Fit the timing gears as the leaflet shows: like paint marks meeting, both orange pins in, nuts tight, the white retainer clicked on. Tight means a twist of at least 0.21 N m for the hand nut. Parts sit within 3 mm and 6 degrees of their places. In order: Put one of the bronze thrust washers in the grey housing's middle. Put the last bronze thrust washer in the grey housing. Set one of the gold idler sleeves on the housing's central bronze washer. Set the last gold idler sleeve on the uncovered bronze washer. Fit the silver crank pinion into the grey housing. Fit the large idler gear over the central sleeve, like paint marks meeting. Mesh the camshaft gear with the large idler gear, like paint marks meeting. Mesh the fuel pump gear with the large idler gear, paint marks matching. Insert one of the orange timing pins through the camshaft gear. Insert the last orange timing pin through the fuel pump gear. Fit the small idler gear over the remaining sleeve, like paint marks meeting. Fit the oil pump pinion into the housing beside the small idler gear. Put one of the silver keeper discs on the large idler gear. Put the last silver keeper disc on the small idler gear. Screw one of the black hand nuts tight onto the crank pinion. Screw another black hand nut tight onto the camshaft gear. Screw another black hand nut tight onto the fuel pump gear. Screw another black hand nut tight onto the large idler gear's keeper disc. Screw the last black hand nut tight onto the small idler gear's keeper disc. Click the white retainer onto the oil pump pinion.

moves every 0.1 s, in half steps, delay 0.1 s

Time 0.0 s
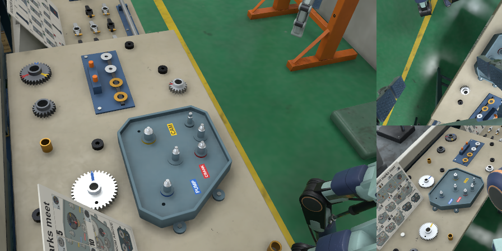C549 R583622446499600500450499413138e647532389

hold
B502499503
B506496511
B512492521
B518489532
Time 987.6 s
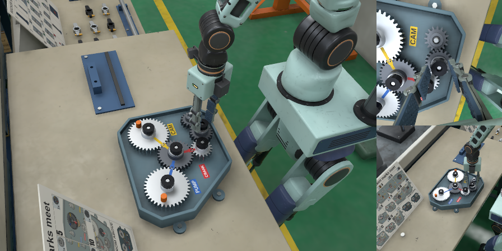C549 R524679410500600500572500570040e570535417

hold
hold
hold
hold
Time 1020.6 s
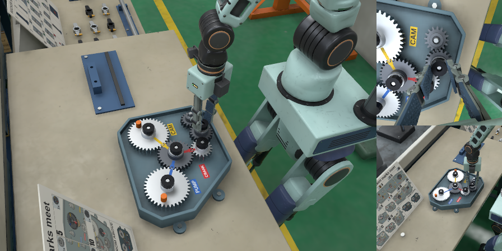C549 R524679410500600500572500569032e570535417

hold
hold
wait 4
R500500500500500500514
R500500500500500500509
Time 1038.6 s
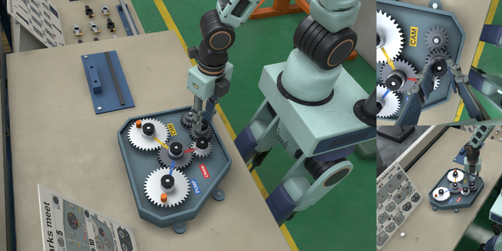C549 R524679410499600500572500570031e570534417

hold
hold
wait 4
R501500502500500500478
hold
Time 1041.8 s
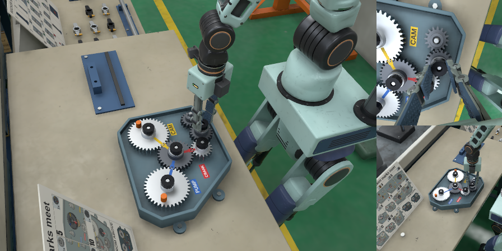C549 R524679410499600500572500570031e570534417

hold
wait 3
R499500498500500500515
R499500498500500500509
hold
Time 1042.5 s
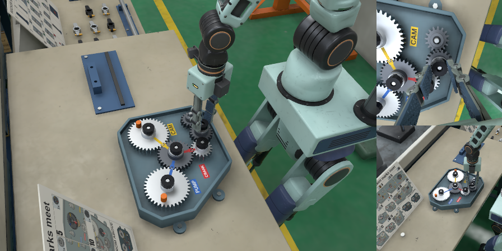C549 R523679410499600500572500570038e570535417

hold
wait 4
R501500502500500500478
hold
R500500500
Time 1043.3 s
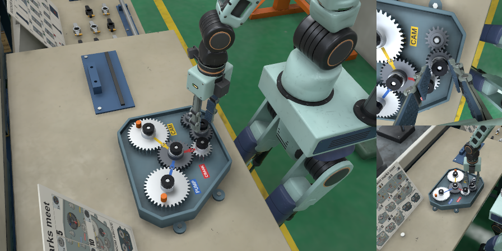C549 R524679410499600500572500570039e570535417

hold
hold
hold
hold
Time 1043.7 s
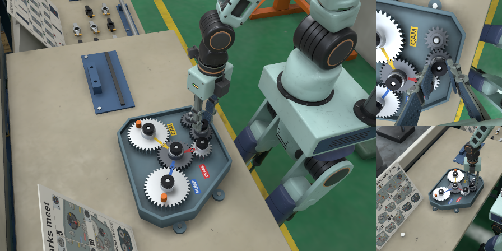C549 R524679410499600500572500570031e570535417

hold
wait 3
R499500498500500500515
R499500498500500500509
R500500500
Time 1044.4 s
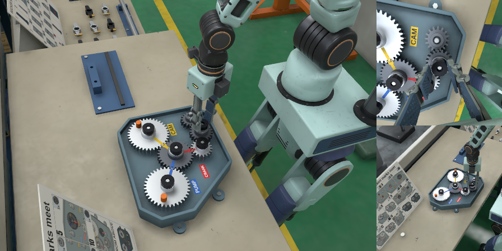C549 R523679410499600500572500570039e570535417

hold
hold
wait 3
R500500500500500500478
hold
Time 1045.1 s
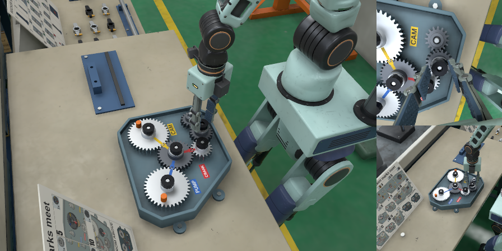C549 R524679410499600500572500570040e570535417

hold
hold
hold
hold
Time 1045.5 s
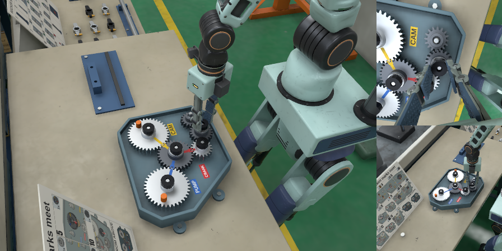C549 R524679410499600500572500570031e570535417

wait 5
R500500500500500500515
R500500500500500500509
hold
R500500500
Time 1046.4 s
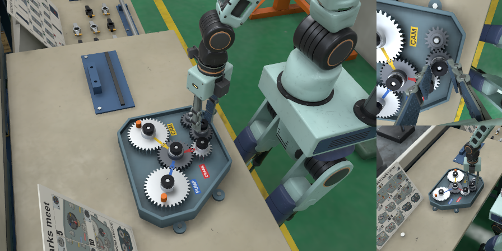C549 R524679410499600500572500570040e570535417

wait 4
R500500500500500500478
hold
hold
hold
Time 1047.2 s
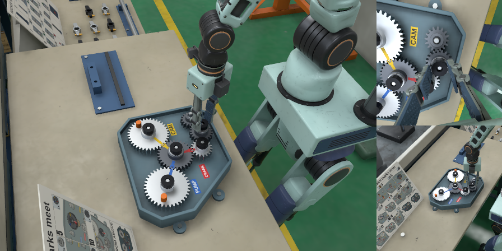C549 R524679410500600501572500570032e570535417

hold
hold
hold
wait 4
R500500500500500500515
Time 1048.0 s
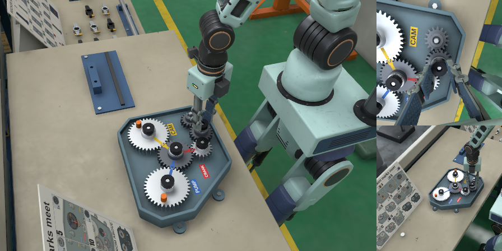C549 R524679410499600501572500570031e570535417

R500500500500500500509
hold
hold
hold
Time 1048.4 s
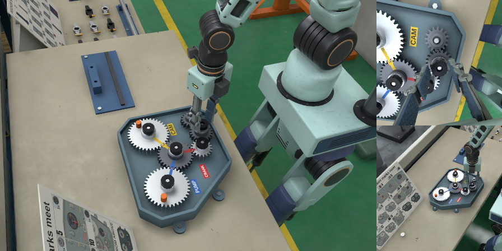C549 R524679410499600501572500570040e570535417

hold
hold
hold
R500500500500500500478
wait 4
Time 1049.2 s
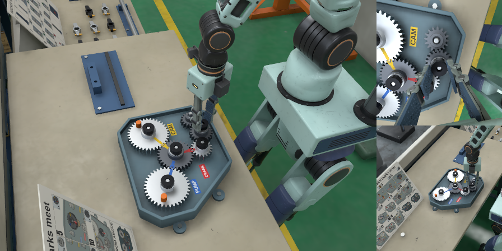C549 R524679410500600501572500570032e570535417

hold
hold
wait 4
R499500498498500501514
R499500498498500501509
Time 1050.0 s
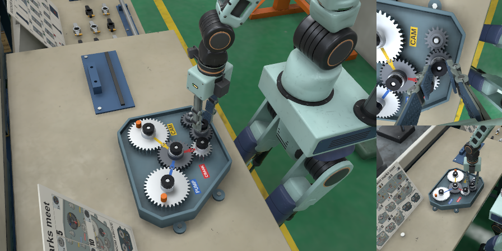C549 R524679410499600501572500570031e570535417

R500500500500500500500
hold
hold
hold
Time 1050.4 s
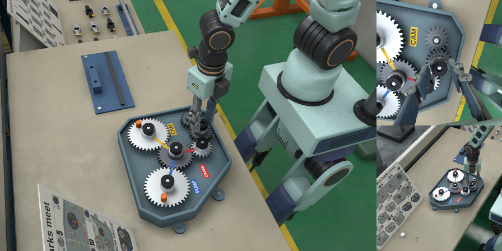C549 R524679410499600500572500569040e570535417

hold
hold
R500500500500500500478
hold
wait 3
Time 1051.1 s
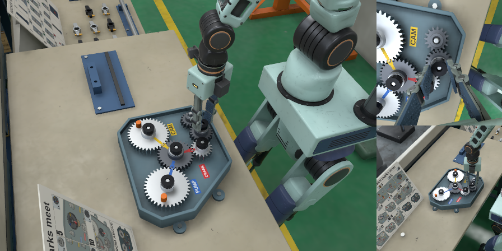C549 R524679410499600500572500570032e570535417

hold
hold
hold
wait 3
R499500498500500500514
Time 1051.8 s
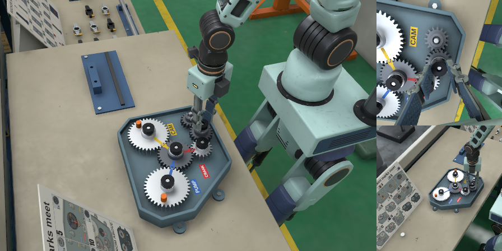C549 R524679410499600500572500569031e570535417

R499500498500500500509
hold
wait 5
R500500500500500500478
hold
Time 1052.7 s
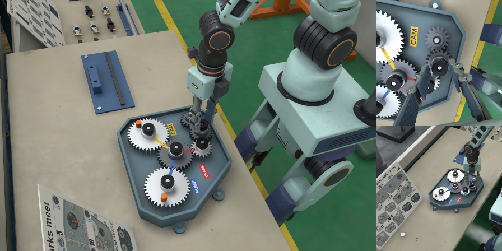C549 R523679410499600500572500569040e570535417

hold
hold
hold
hold
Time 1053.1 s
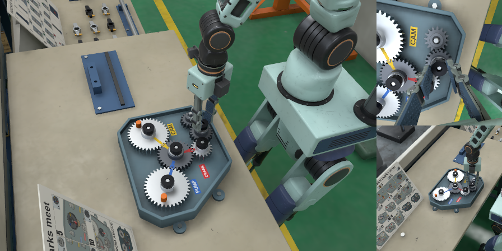C549 R524679410500600500572500569032e570535417

hold
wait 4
R500500500500500500515
R500500500500500500509
hold
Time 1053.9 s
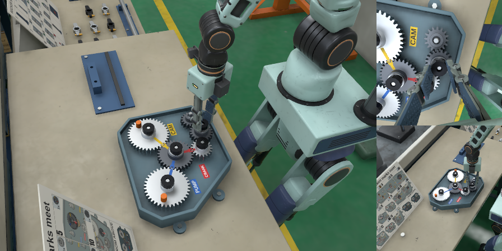C549 R524679410500600500572500569032e570535417

R500500500
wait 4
R500500500500500500478
hold
hold
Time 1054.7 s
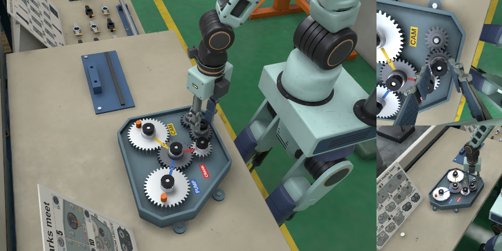C549 R524679410500600500572500569040e570535417

hold
hold
hold
hold
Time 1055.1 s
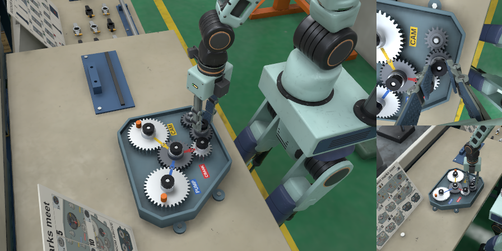C549 R524679410500600500572500569031e570535417

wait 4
R500500500500500500514
R500500500500500500509
hold
hold
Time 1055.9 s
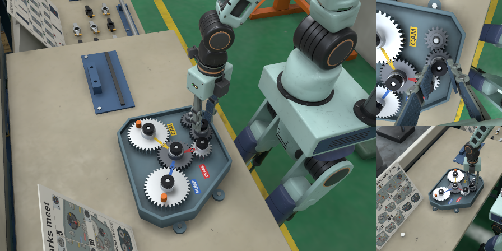C549 R524679410500600500572500569037e570535417

hold
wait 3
R500500500500500500478
hold
hold
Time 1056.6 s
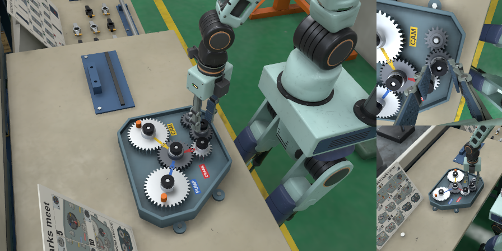C549 R524679410500600500572500569035e570535417

hold
hold
hold
hold
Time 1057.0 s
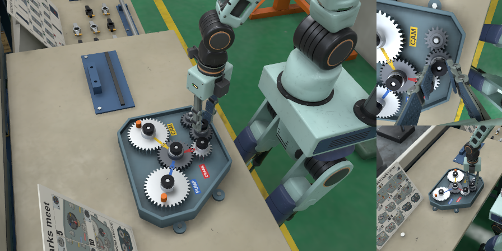C549 R524679410500600500572500569031e570535417

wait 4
R500500500500500500514
R500500500500500500509
hold
hold
hold
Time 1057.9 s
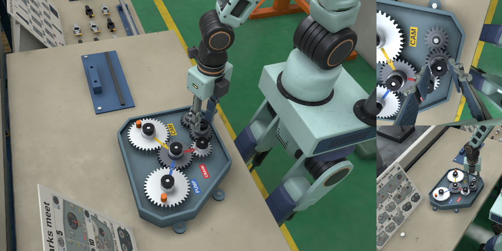C549 R524679410500600500572500569040e570535417

hold
hold
hold
R500500500500500500478
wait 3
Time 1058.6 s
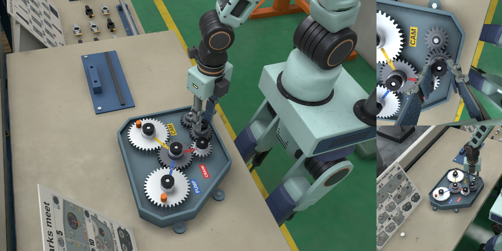C549 R524679410500600500572500569032e570535417

hold
hold
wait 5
R500500500498500501514
R500500500498500501509
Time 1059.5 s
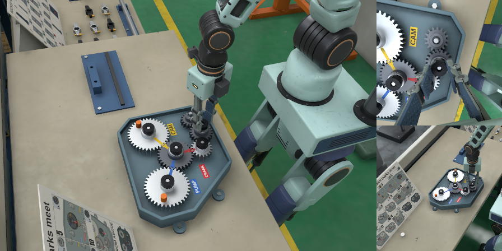C549 R524679410500600500572500569031e570535417

hold
hold
hold
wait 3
R500500500500500500478
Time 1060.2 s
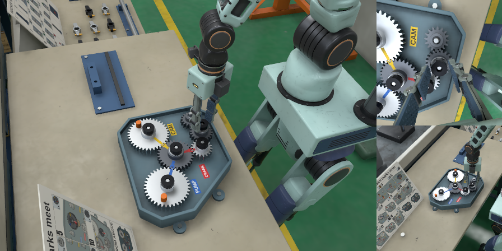C549 R524679410499600500572501569040e570534418

hold
hold
hold
hold
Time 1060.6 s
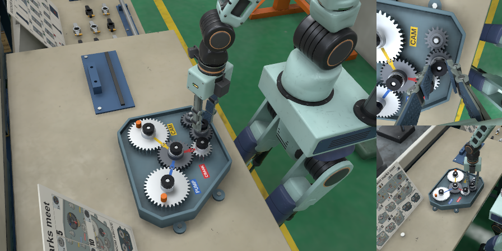C549 R524679410499600500572501569032e570534418

hold
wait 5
R499500498500500500514
R499500498500500500509
hold
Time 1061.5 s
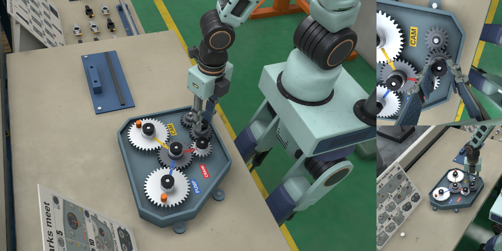C549 R524679410499600500572501569033e570534418

hold
hold
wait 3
R500500500500500500478
hold
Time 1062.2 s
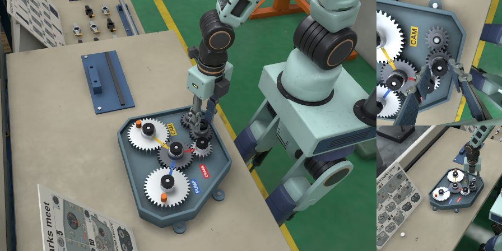C549 R524679410499600500572501569040e570535417

hold
hold
hold
hold
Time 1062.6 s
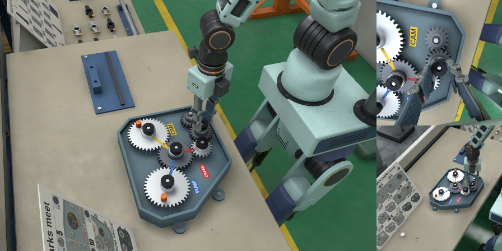C549 R524679410499600500572501569031e570535417

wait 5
R499500498500498500515
R499500498500498500509
R500500500500500500500
hold
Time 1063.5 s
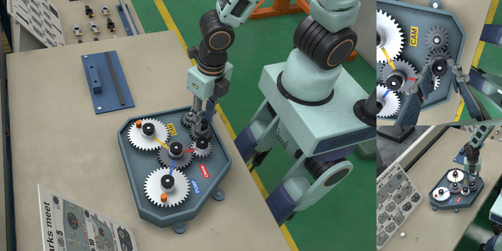C549 R523679410499600500572501570039e570535417

hold
R500500500
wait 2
R500500500500500500478
hold
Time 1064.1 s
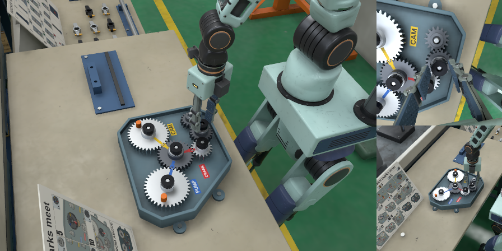C549 R524679410499600500572501570040e570535417

hold
hold
hold
hold
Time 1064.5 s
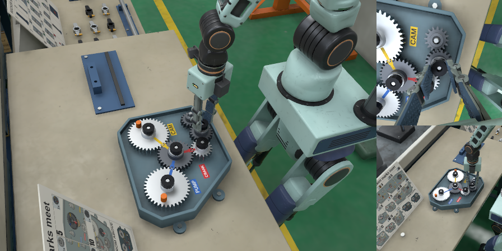C549 R524679410499600500572500570032e570535417

hold
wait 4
R499500498500500500514
R499500498500500500509
R500500500
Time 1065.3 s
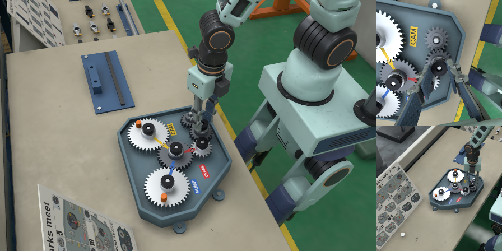C549 R524679410499600500572501570034e570535417

hold
hold
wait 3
R500500500500500500478
hold
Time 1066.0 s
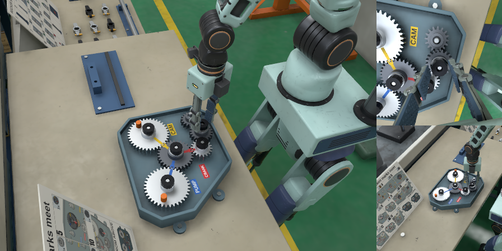C549 R524679410499600500572500570040e570535417

hold
hold
hold
hold
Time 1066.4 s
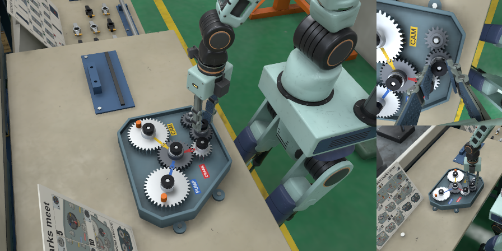C549 R524679410499600500572500570032e570535417

hold
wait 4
R499500498500500500514
R499500498500500500509
hold
